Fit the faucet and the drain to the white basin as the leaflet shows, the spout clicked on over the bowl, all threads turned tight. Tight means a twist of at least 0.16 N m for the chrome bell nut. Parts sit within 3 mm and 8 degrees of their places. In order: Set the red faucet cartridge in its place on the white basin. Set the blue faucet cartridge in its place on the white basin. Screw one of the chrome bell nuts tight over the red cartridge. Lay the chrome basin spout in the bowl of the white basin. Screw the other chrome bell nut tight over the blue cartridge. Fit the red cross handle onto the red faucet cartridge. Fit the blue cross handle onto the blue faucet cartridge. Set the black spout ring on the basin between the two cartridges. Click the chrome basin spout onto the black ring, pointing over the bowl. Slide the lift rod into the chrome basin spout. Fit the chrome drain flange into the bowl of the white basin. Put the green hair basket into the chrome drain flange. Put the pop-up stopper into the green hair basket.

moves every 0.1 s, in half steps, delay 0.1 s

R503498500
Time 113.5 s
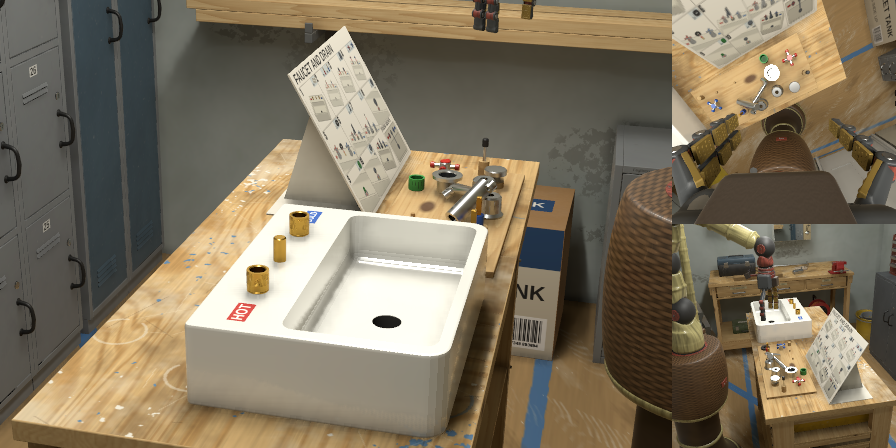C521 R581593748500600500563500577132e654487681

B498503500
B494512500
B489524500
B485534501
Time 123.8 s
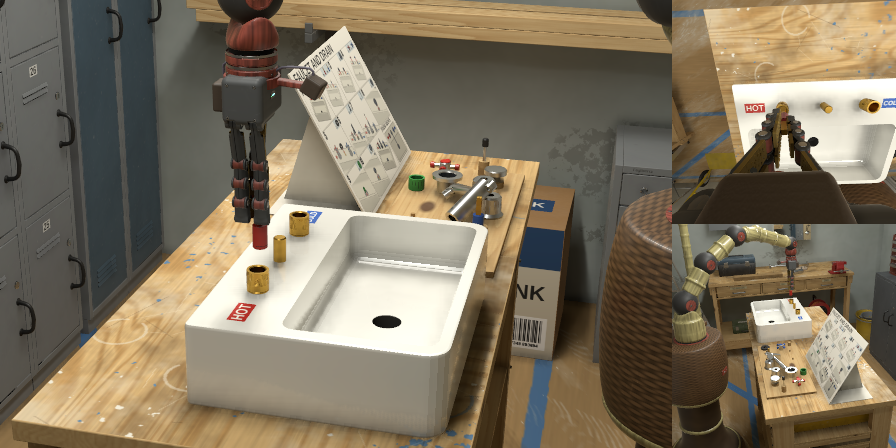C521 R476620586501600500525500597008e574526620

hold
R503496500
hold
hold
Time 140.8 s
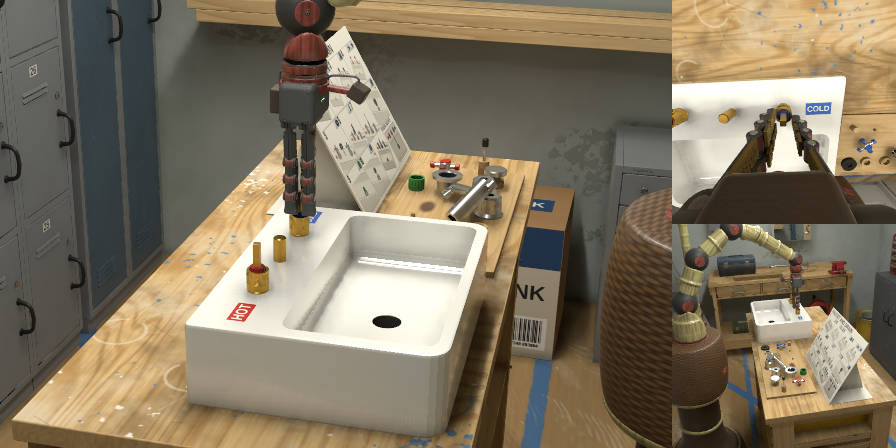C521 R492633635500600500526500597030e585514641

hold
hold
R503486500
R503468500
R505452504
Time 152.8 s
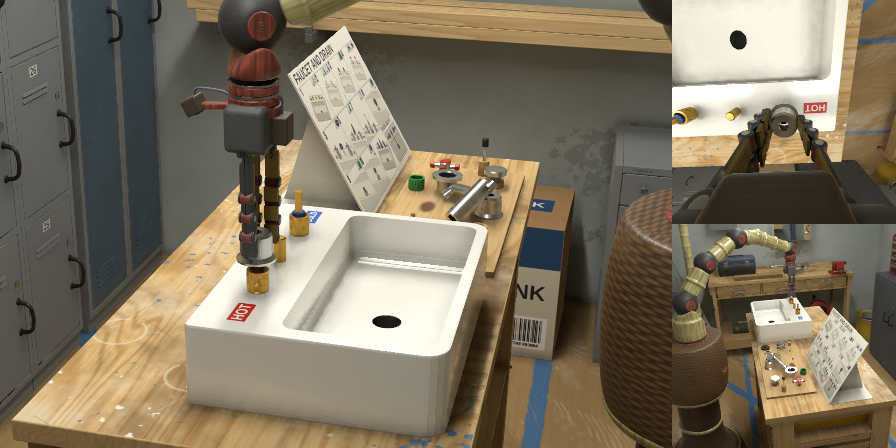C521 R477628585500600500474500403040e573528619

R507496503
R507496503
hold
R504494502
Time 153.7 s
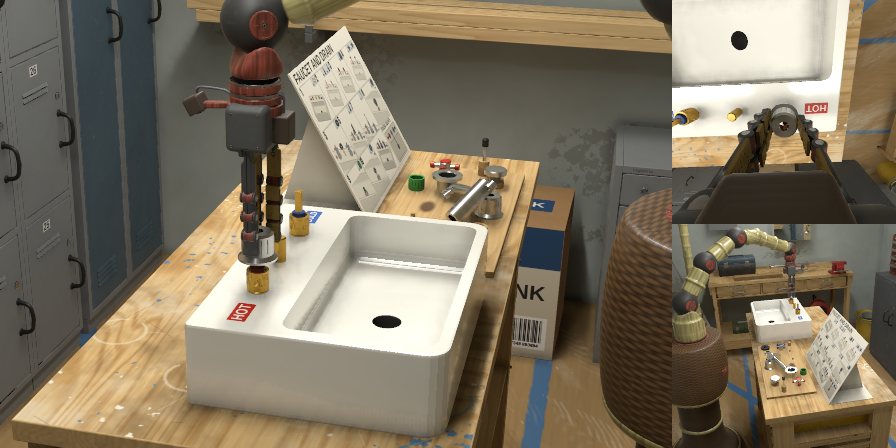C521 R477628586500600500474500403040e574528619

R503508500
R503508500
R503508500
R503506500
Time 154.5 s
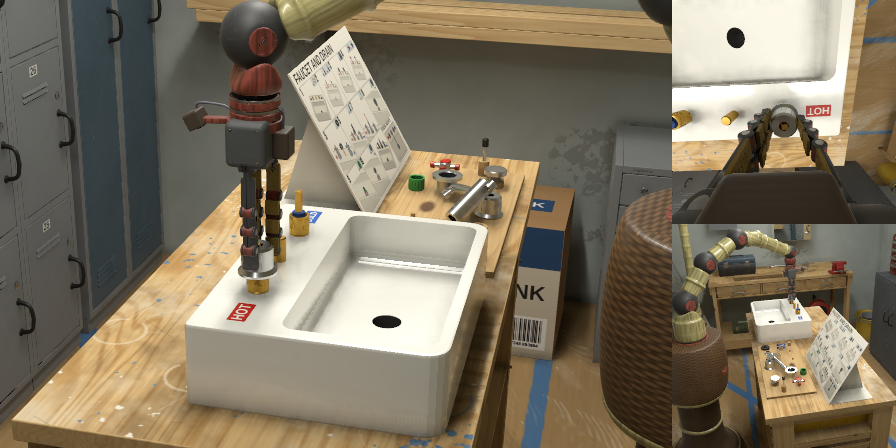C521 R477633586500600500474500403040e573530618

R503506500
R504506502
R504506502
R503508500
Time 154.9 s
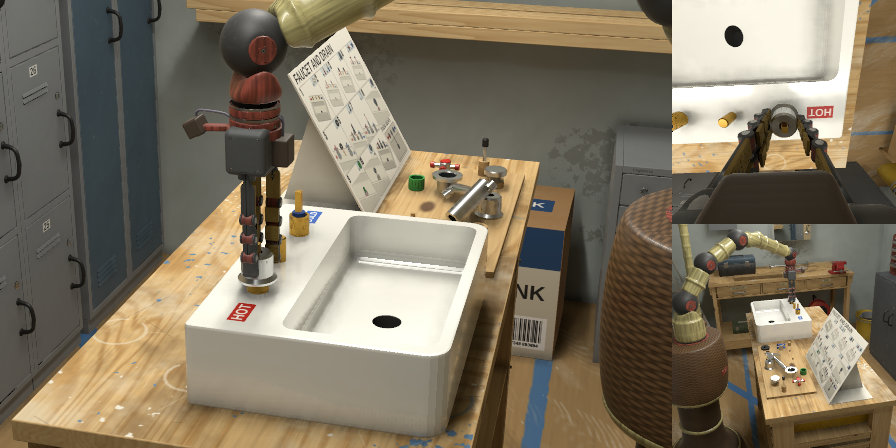C521 R477635586501600500474500403040e572531618

R503506500
R503506500
R503504500
hold
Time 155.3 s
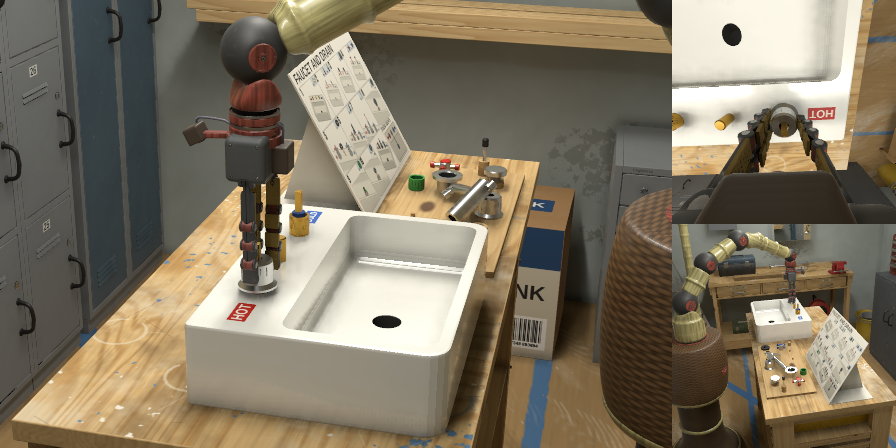C521 R477638586501600500474500403040e572531618

hold
R503498500500520500492
R503498500500546500500
R503498500500576500500
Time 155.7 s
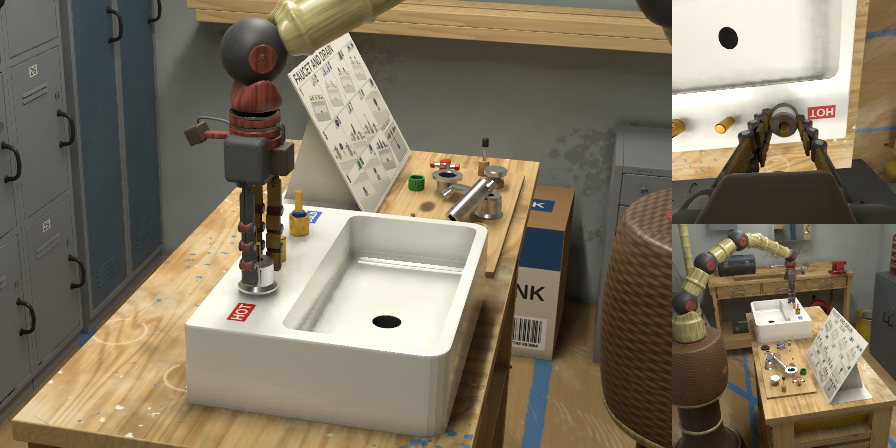C521 R477638586501600500465500407040e571532618

R503498500500600500500
R503498500500612500500
R503498500500614500500
R503498500500614500500
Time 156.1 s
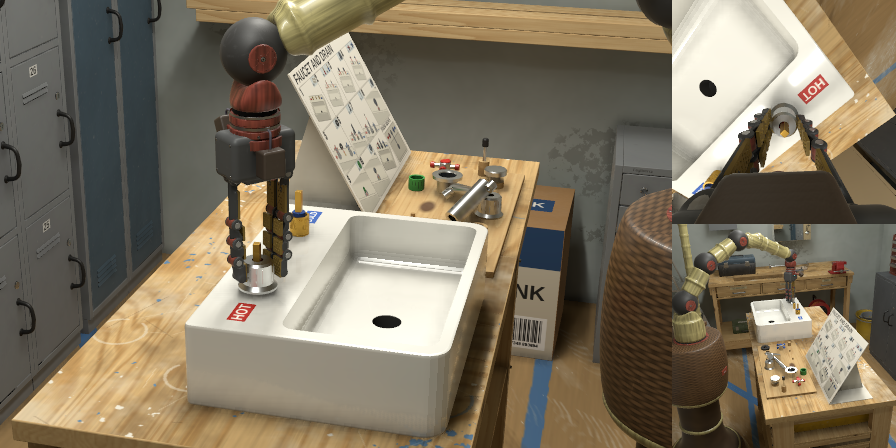C521 R477638586501600500411500453040e571532618

R503498500501614502500
R503498500501614502500
R503498500500614500500
R501498502500614500500
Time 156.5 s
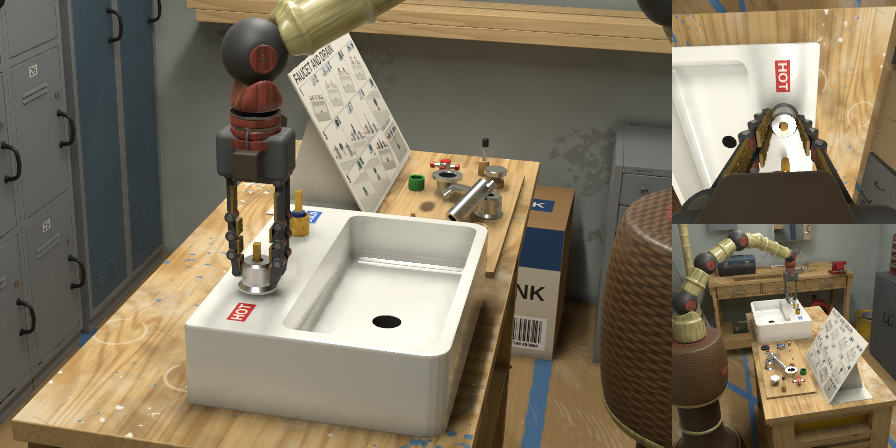C521 R477638586500600500406500534040e571532618

R501498502500614500500
R501498502500614500500
R501498502501614502500
R501498502503614500500
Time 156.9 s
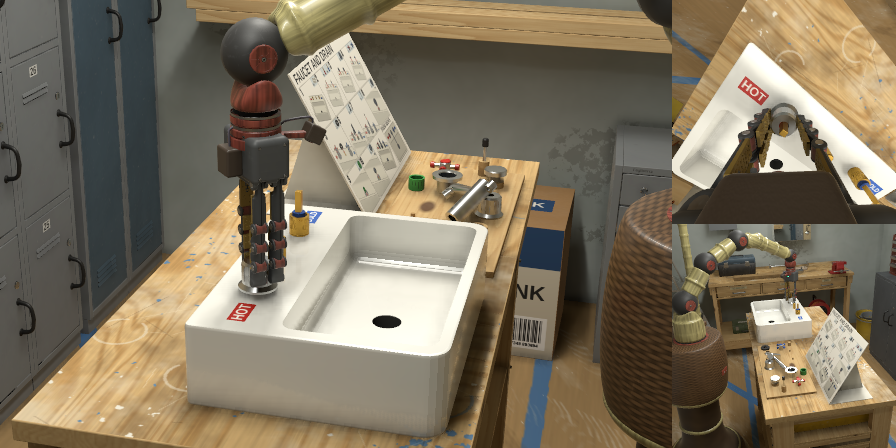C521 R477638586501600500462501593040e571532618

R501498502502614499500
R501498502503614500500
R501498502501614502500
R501498502503614500500
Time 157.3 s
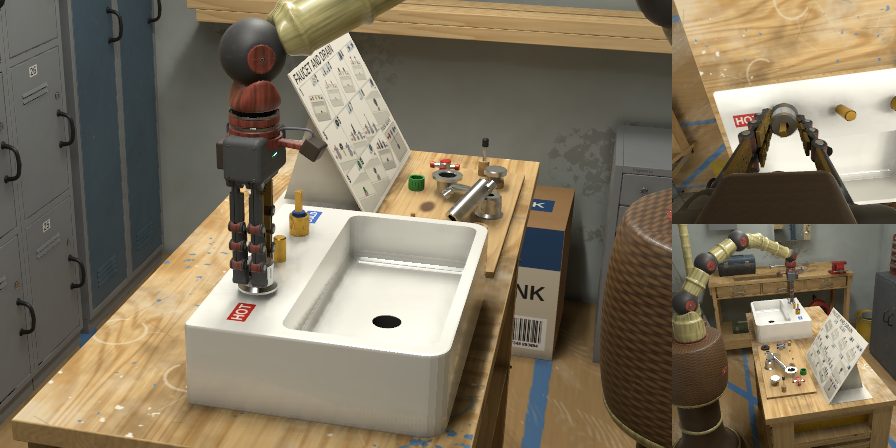C521 R477638586501600500543500590040e571532618

R501498502503614500500
R501498502503614500500
R501498502503614500500
R502498503503614500500
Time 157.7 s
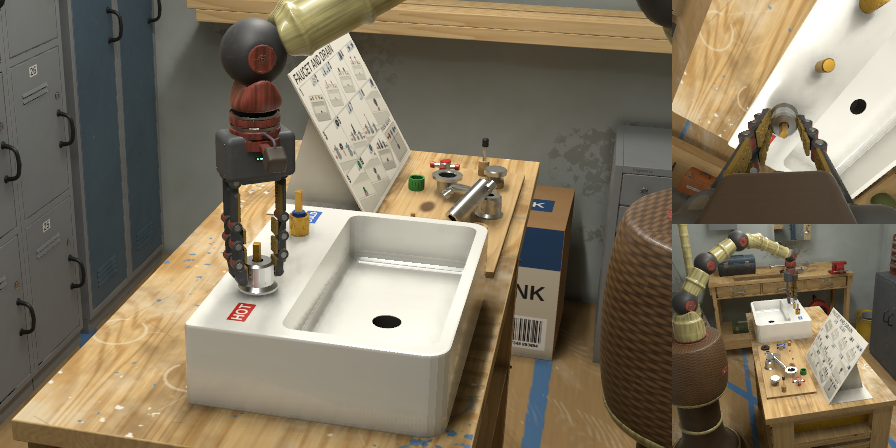C521 R477638586501600499596499529040e571532618

R502498503503614500500
R502498503502614499500
R502498503502610499500
R502498503502588499500
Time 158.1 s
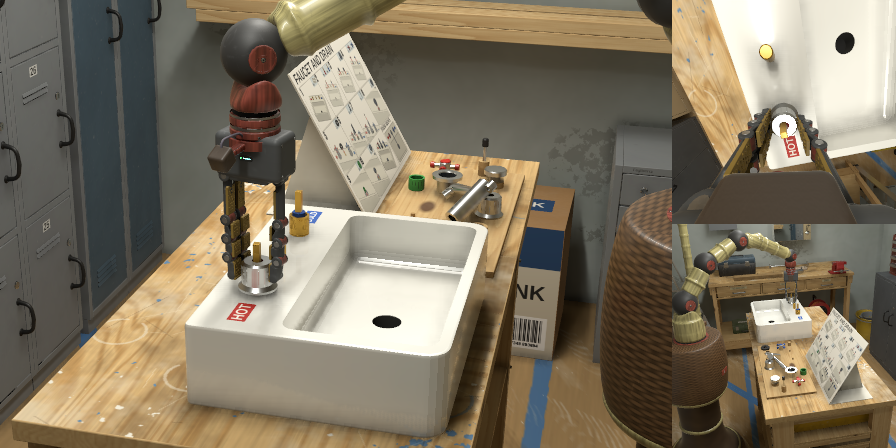C521 R477638586500600499586499448040e571532618

R504498502502562499500
R504498502500532500500
hold
hold
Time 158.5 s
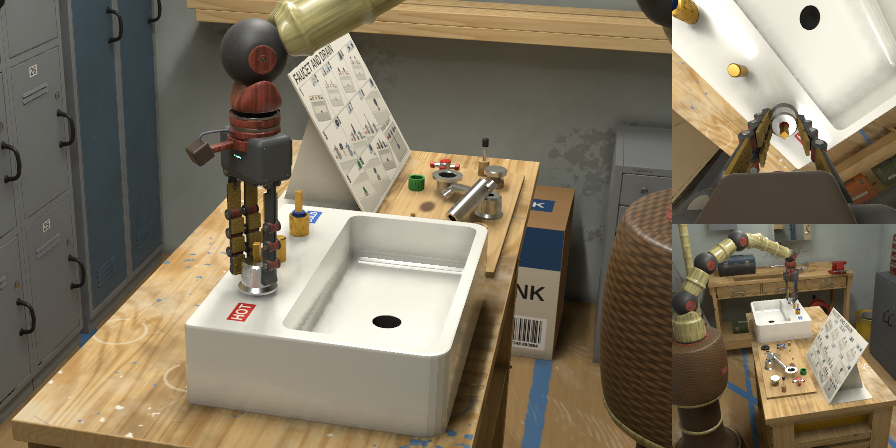C521 R477638586501600499560499420040e571532618

R503496500500500500500
hold
hold
hold
R503496500500498500511
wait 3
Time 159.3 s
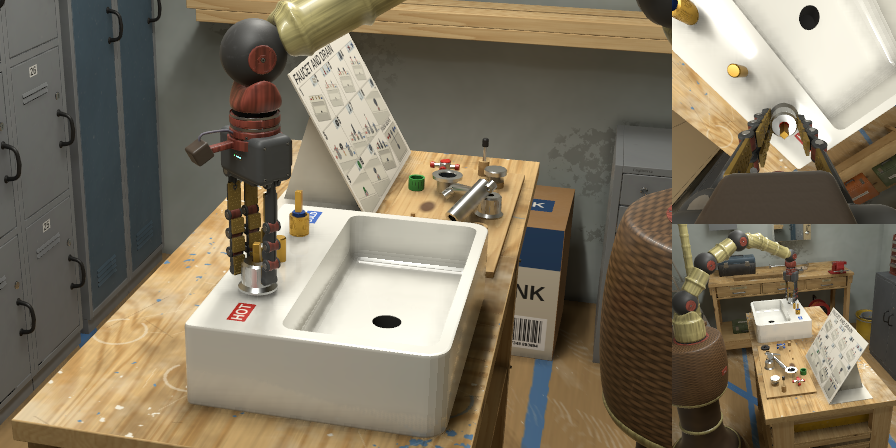C521 R477638586501600499560499420040e571532618

R506496501
hold
hold
R503496500500486500500
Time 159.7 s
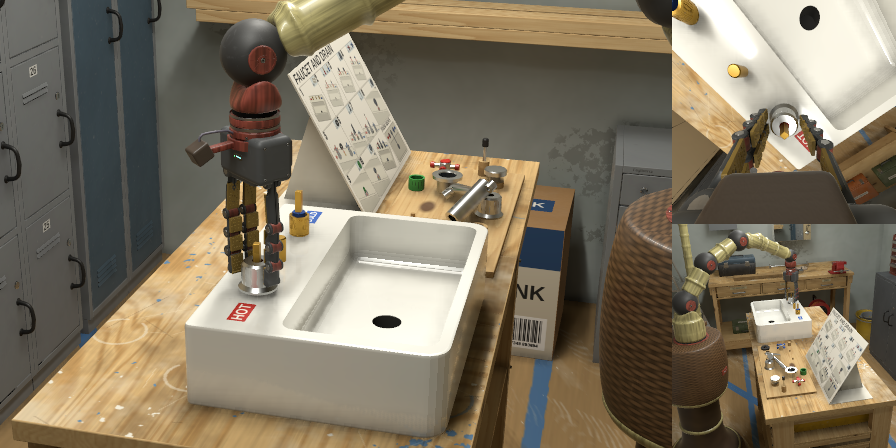C521 R477638586501600499560499420051e572532618

R501498502500466500500
R501498502500436500500
R503496500500408500500
R504496499500392500500
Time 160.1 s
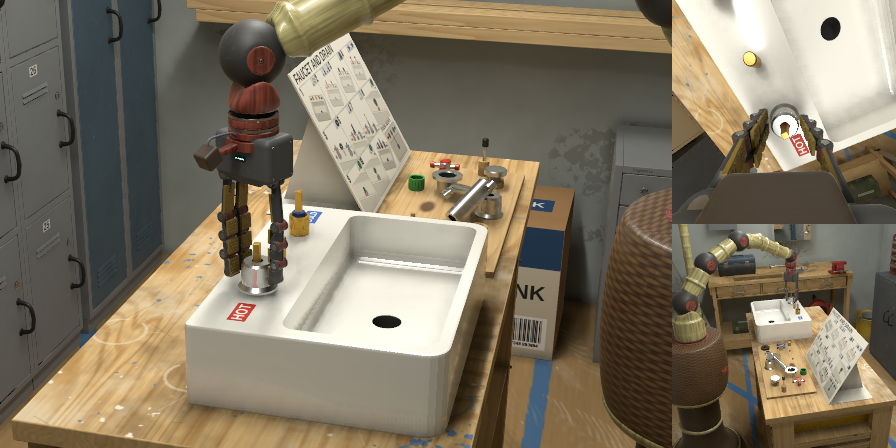C521 R477638586501600500583499445051e571532618

R506496501498388501500
R506496501498388501500
R504496502500390500500
R503496500500390500500
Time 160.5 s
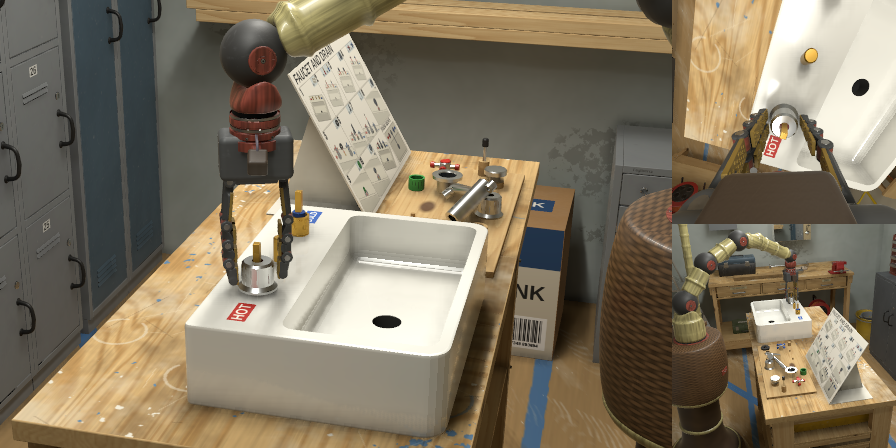C521 R477638586501600500597499523051e571532618

R503496500500388500500
R503496500498388501500
R503496500500388500500
R503496500500390500500
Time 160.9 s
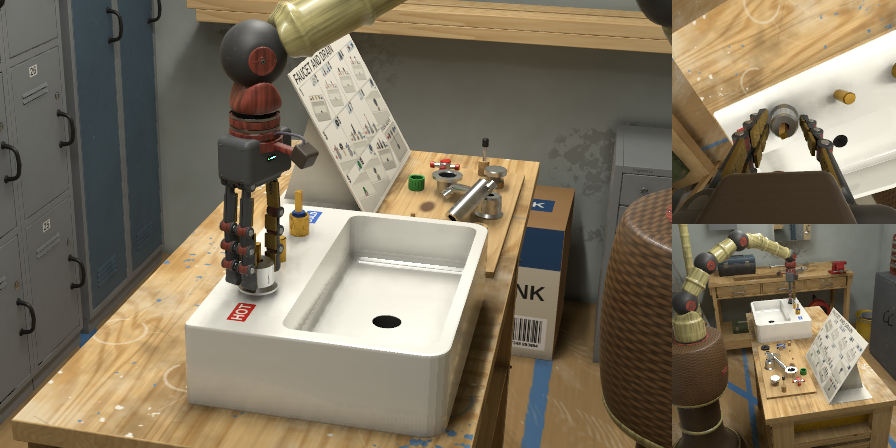C521 R477638586500600500550500586051e571532618

R504496499500390500500
R506496501500388500500
R504496502500388500500
R503496500500388500500
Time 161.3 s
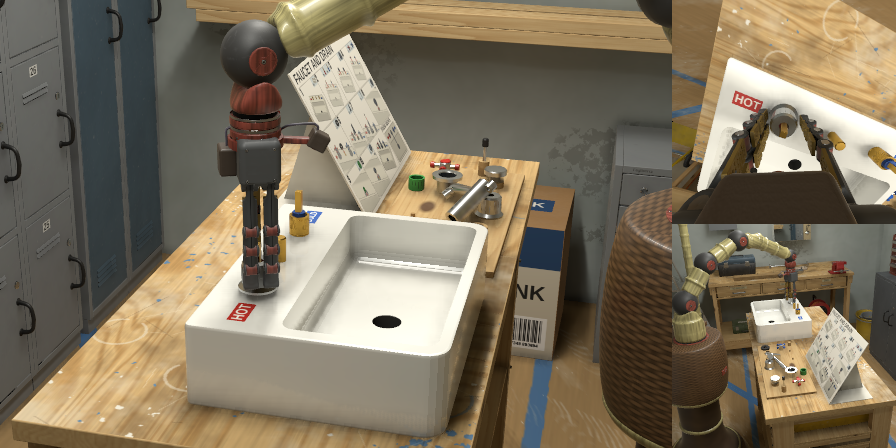C521 R477638586500600500471500596051e572532618

R503496500499388498500
R503496500497390500500
R503496500498390501500
R503496500498388501500
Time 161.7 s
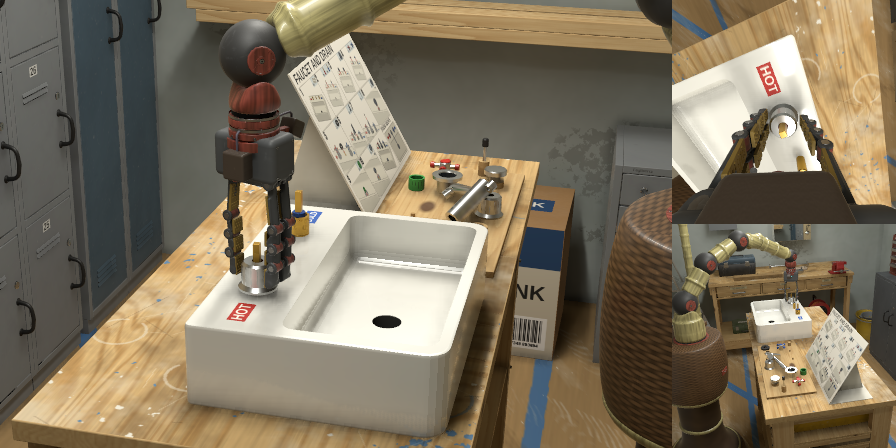C521 R477638586501600500411501545051e571532618

R504494499500388500500
R503496500500388500500
R504496499498390501482
R503496500498412501500
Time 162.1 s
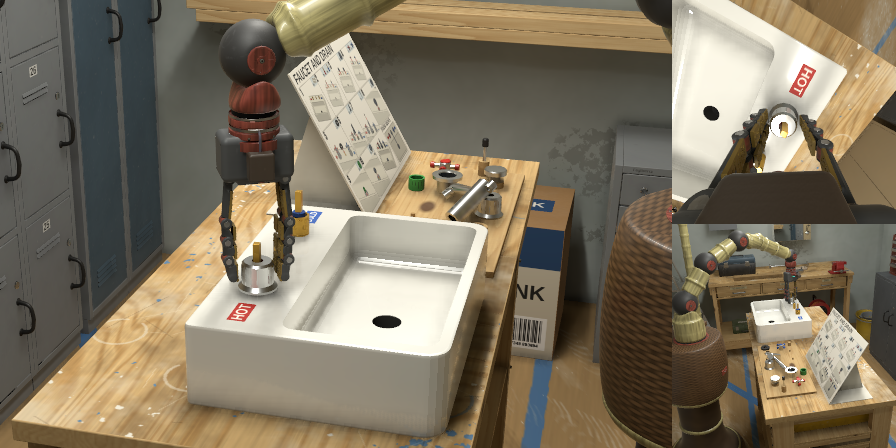C521 R477638586501600500406501465051e571532618

R504496502500438500500
R504496502500466500500
hold
hold
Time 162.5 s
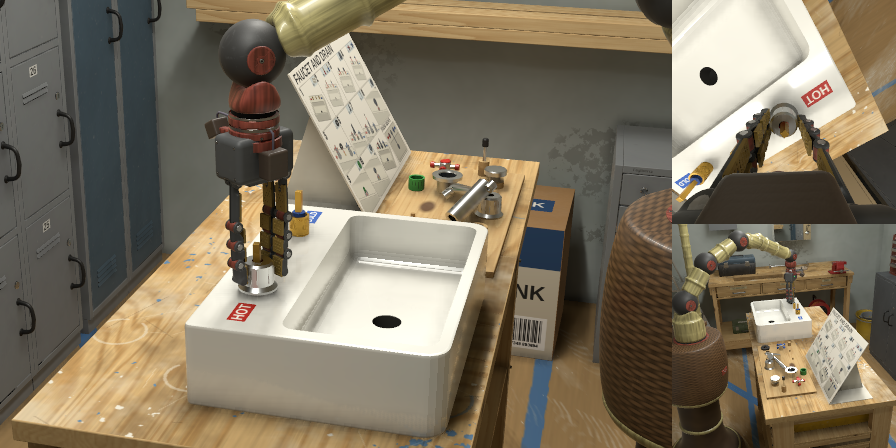C521 R477638586501600500427500432041e571532618

hold
hold
R504496499501500502492
hold
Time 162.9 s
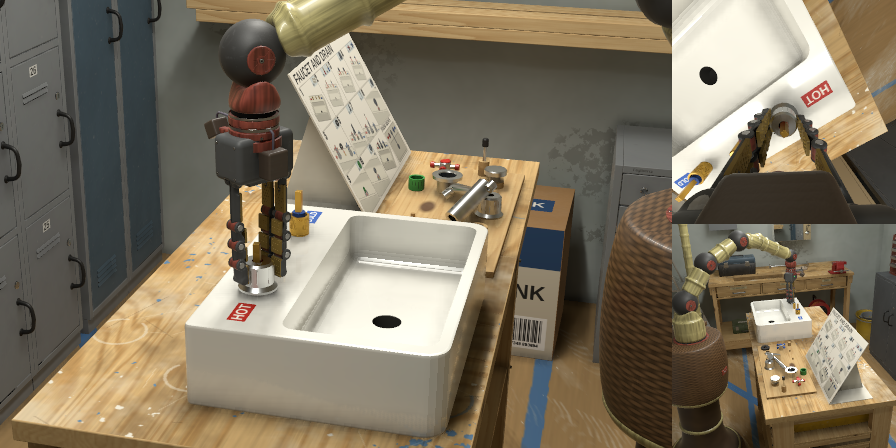C521 R477638586501600500427500432040e571532618

hold
R504496499500518500500
R504496499500540500500
R504496499500572500500
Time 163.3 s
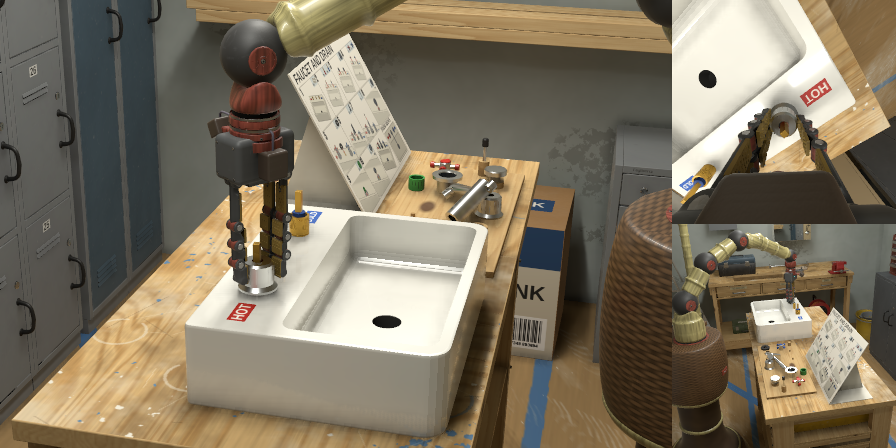C521 R477638586500600500421500439040e572532618

R504496499500596500500
R503496500500610500500
R503496500500612500500
R503496500500612500500
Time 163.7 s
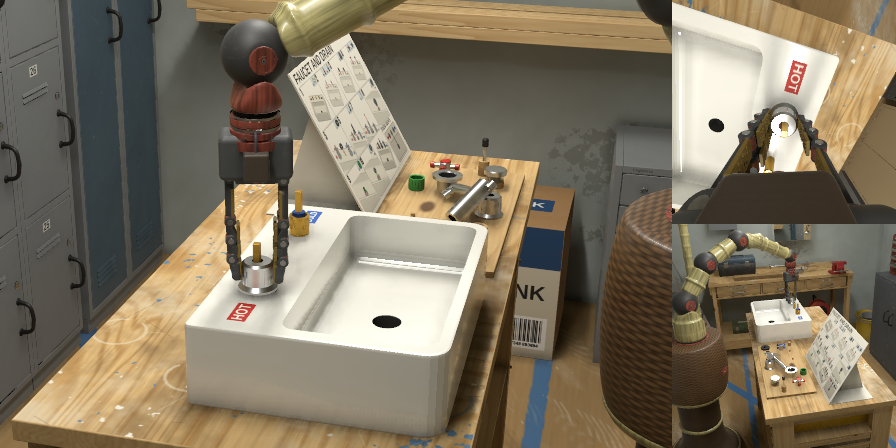C521 R477638586500600500400500504040e572532618

R502496499500612500500
R502496499500612500500
R502496499500612500500
R502496499500612500500
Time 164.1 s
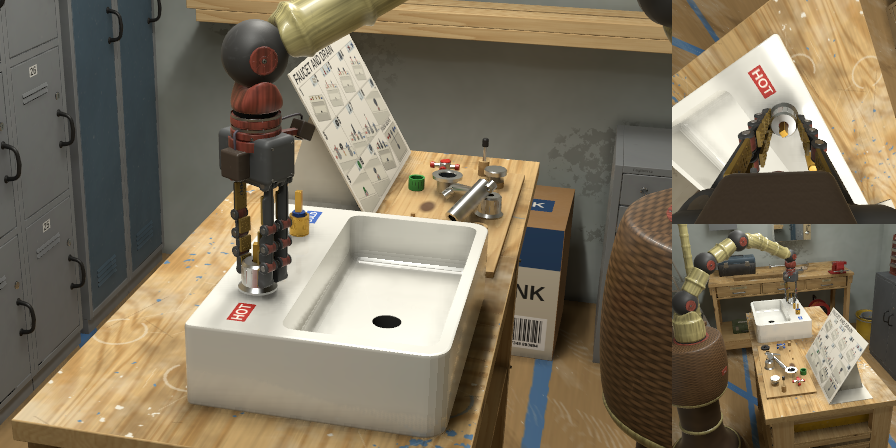C521 R477638586501600500435500576040e571532618

R500496500500610500500
R500496500500610500500
R500496500501612502500
R500496500503612500500
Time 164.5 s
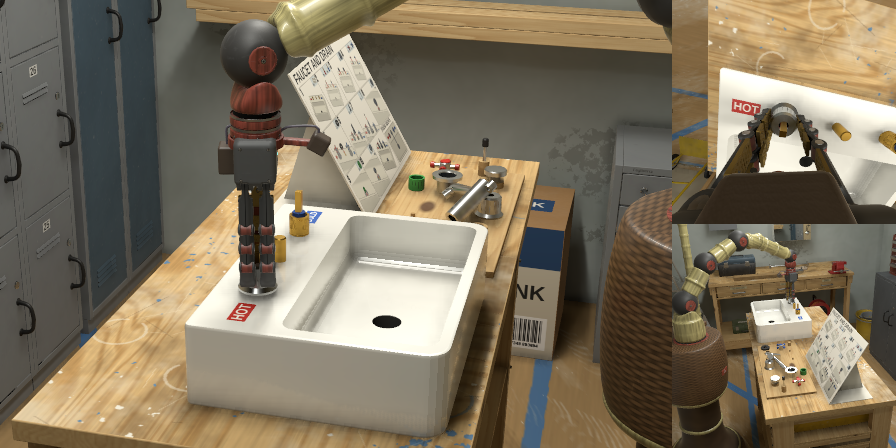C521 R478638586501600500510500600040e571532618

R500496500503612500500
R501496502503612500500
R500496503503612500500
R500496503503612500500
